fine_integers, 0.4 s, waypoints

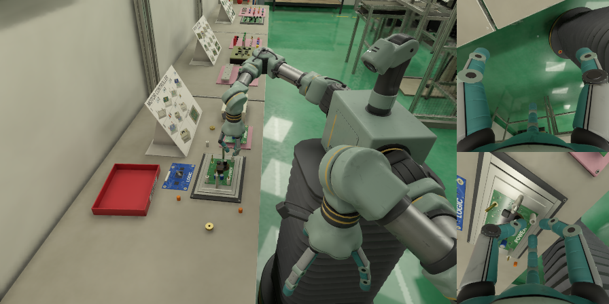R 406 -271 92, 0 0 -100, -98 18 0, 26, tips 0 -21 146, 18 11 147, -18 10 146. L 299 397 311, 0 0 -100, 0 -100 0, 142, tips 0 82 147, 71 -41 147, -71 -41 147. Base. Camera 504 694 823, -7 -79 -61, -100 7 1
40639,-27088,9169,-20081,24143,-39,2563,0,-2079,14644,1794,1053,14691,-1828,1002,14649,29877,39652,31101,31399,4,-30,14210,0,8201,14657,7109,-4103,14653,-7106,-4107,14654,0,0,0

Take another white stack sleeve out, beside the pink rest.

40634,-27091,5554,-20075,24154,-30,2568,0,-2087,14643,1807,1052,14687,-1841,1000,14645,29886,39652,31097,31398,4,-49,14210,0,8202,14656,7111,-4104,14652,-7107,-4108,14653,-4,-1,-2
